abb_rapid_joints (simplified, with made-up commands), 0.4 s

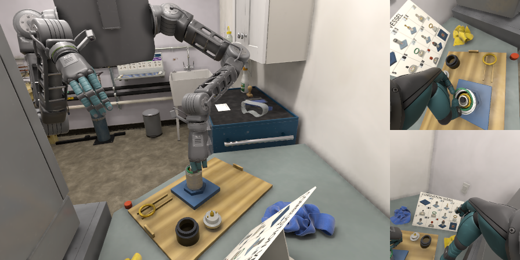R joints 15 7 -18 136 11 -100 31, 467 -90 433, 12 31 -94, 99 3 14, 96, tips 15 -12 123, 21 106 124, 4 106 125, -13 107 122. L joints 45 45 -77 104 46 -66 37, 436 153 145, -34 15 -93, -84 39 38, 4, tips 17 -33 106, 18 -61 108, 6 -43 74, -10 -41 66. Torso joints 599. Base. Camera 1035 -87 589, -84 34 -43, 41 91 -7
T_ROB_R: MoveAbsJ [15.4,7.0,-18.3,135.9,11.1,-99.5,31.1], v10, fine, tool0;
T_ROB_R: g_MoveTo 96.0;
T_ROB_R: Set_thumb [15.0,-12.1,123.1];
T_ROB_R: Set_index [21.1,105.7,124.2];
T_ROB_R: Set_middle [4.0,106.3,125.3];
T_ROB_R: Set_ring [-12.5,106.7,121.6];
T_ROB_L: MoveAbsJ [45.5,45.0,-77.3,103.8,46.5,-66.0,36.6], v10, fine, tool0;
T_ROB_L: g_MoveTo 4.0;
T_ROB_L: Set_thumb [17.2,-33.0,106.3];
T_ROB_L: Set_index [18.0,-61.0,107.7];
T_ROB_L: Set_middle [6.2,-43.0,73.7];
T_ROB_L: Set_ring [-9.9,-40.6,66.3];
Set_torso [599.4];
Set_base [0.0,0.0,0.0];

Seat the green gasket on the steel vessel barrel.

T_ROB_R: Set_index [21.1,105.6,124.3];
T_ROB_R: Set_ring [-12.6,106.7,121.6];
T_ROB_L: MoveAbsJ [46.1,40.3,-76.6,97.5,48.5,-70.3,40.5], v80, fine, tool0;
T_ROB_L: g_MoveTo 4.2;
T_ROB_L: Set_thumb [17.2,-32.8,106.3];
T_ROB_L: Set_index [18.0,-61.7,107.9];
T_ROB_L: Set_middle [5.8,-43.1,73.0];
T_ROB_L: Set_ring [-9.9,-40.6,66.4];
